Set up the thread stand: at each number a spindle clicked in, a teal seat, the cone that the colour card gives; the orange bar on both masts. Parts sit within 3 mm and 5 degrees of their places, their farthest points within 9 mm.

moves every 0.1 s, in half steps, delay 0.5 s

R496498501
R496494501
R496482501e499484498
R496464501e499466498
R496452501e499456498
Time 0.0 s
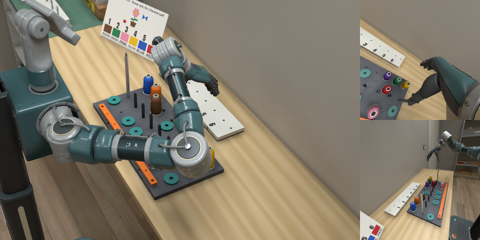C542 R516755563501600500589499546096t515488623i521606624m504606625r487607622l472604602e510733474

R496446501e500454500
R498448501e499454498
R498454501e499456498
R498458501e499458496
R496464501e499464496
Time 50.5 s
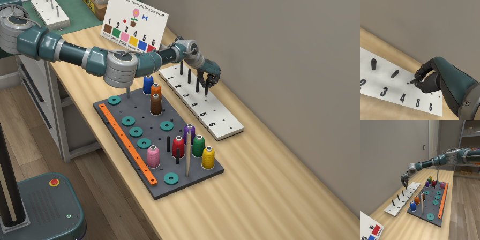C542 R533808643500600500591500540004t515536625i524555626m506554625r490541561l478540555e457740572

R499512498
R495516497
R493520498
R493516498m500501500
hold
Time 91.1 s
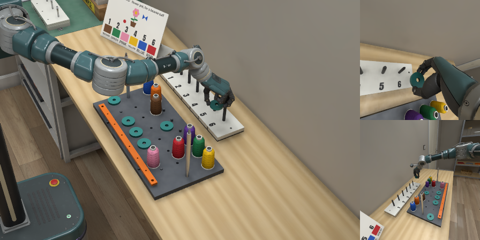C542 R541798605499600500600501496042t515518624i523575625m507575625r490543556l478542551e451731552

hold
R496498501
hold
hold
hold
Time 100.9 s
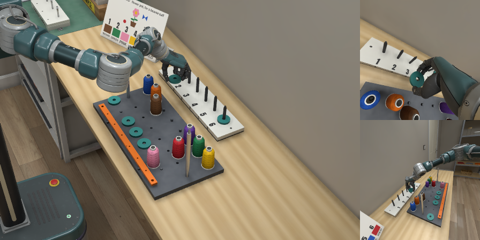C542 R502800647500600499596500529042t515518624i524576626m506575625r490542556l478542551e454733559

R508506585502494499500e500512584
R506514561e496512564
R504514534501498498500
R500506513
hold
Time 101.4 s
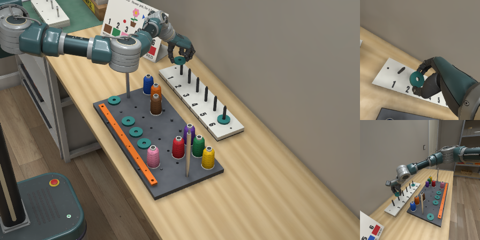C542 R506799675500600500592500538042t515518624i524576626m506575625r490542556l478542551e459734584

hold
hold
hold
hold
hold
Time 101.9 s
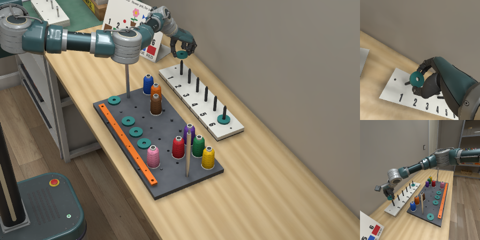C542 R508802687500600500591500540042t515518624i524576626m506575625r490542556l478542551e459737598

R496516499
R498532499
R498536499
R498534501
R496538501
R496548499
R496556501e492526517
R496560501
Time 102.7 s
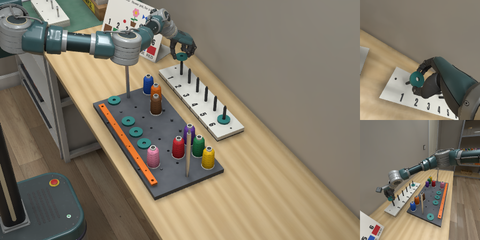C542 R508805686500600500591500541042t515518624i524576626m506575625r490542556l478542551e459738599

R498548501
R496532501
R496514501
hold
hold
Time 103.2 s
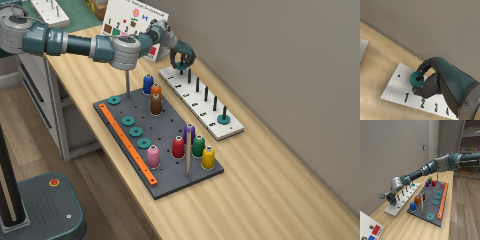C542 R508817686500600500591500540042t515518624i524576626m506575625r490542556l478542551e457745601

hold
hold
Rt501504500i500498500m500498500
R498498501t501500500i500499500m500499500
R498496501t500499500i500501500m500501500
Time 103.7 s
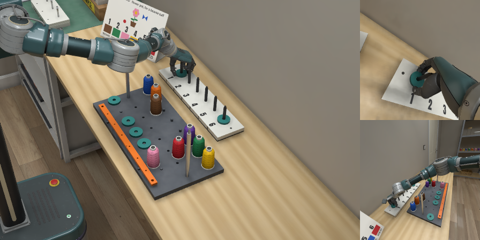C542 R508825686501600500591499540042t515518624i524576626m506576625r490542556l478542551e456749603

R498492501t500499500i500502500m500502500
R496474501t500498500i500503500m500503500
R496452499t500497500i500503500m500503500
R494426495498498501500t500494500i500506500m500505500r500500503l501498502e513456481
R490410486498496501500r500499503l500499503
R471420459500488500500i500503500m500503500r500498507l501498506
R452442429501478502500l500500504
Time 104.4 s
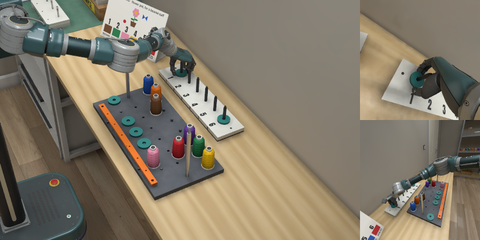C542 R508824686500600500591500540046t515516624i524578626m506577625r490542556l478542551e456748603

R445460412501470502500l500500502
R440470411501466502500r500500502l500500502e488472383
R441478413498464501500r500500502
R442484417498464501500r500500502
R443486419501464502500r500500502l501500501
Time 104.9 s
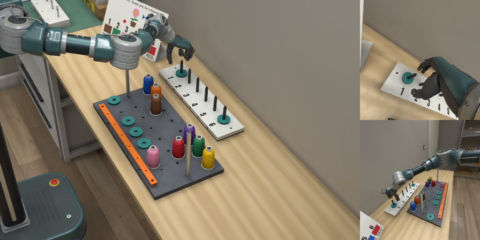C542 R504805681501600500589499546057t515511624i524584626m506583625r490541561l478540556e459738593

R445488418501462502500
R445488420501462502500
R445490420501464502500l500499501e453476420
R447492420501464502500e448478424
R446494418500464500500
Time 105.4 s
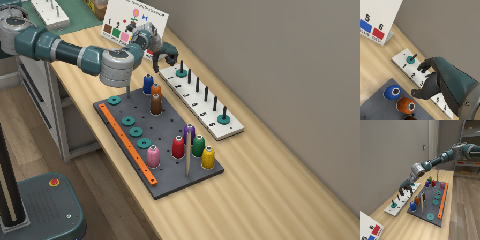C542 R489798657501600500570499572058t515510624i524583626m506583625r490540565l478540558e455732563

R443498415500464500500
R440504411499464502500
R441516413499468502500
R445528420501472502500
R461538445500482500500
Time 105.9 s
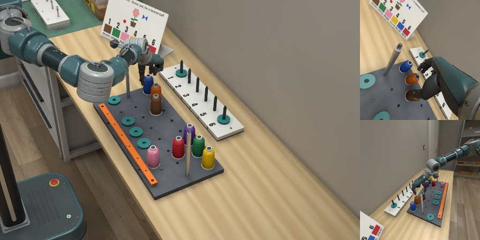C542 R475795635501600500542499591058t515510624i524583626m506583625r490540566l478539560e443727539

R479540471500490500500
R491526490
R497508497498498501500
hold
hold
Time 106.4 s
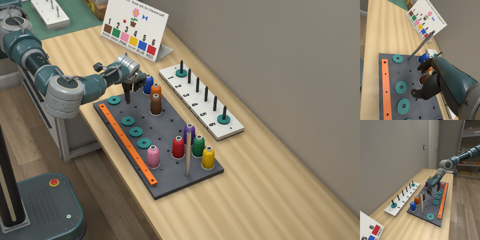C542 R461800612500600500514500599058t515510624i524583626m506583625r490540566l478539560e424726521

hold
R497516503
R495538504
R494558502
R496570501
R498572501
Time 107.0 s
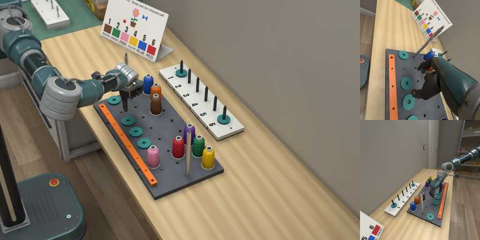C542 R459804610500600500511500599058t515510624i524583626m506583625r490540566l478539560e422727519

R496564501e525514522
R496546501e517508514
R496528501e511504509
R496512501
hold
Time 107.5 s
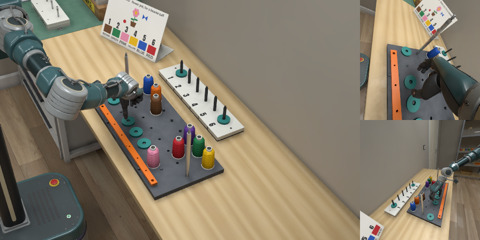C542 R459816610500600500511500599058t515510624i524583626m506583625r490540566l478539560e426729522

hold
hold
Rm500501501
Ri499500500
Ri499500499m500502501
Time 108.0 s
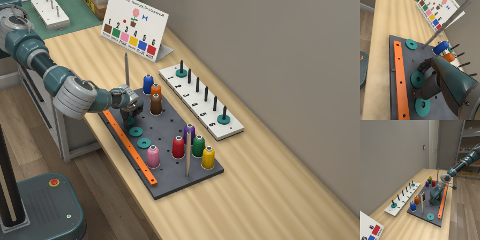C542 R459827610500600500511500599058t515510624i524583626m506582625r490540566l478539560e430731526

hold
Rt500503500i500498500m500498500
Rt500505500i500495500m500495500
Ri500495500
Rt500504500i500495500m500495500
Rt500504500i500495500m500495500
Rt500504500i500495500m500495500
Rt500504500i500496500m500495500
Rt500500499i500501500m499500500
Rt500504500i500499500m500499500r500500499l500500499
